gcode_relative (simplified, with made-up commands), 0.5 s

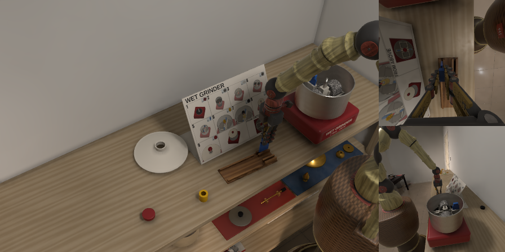R 485 34 100, 1 0 -100, -94 34 -1, 13. Base. Camera -35 1078 1360, 46 -51 -73, -74 -67 -1

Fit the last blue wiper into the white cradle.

G91 G1 X-18.3 Y-45.9 Z95.8 A1.2 B-5.9 C-11.8 S0.0
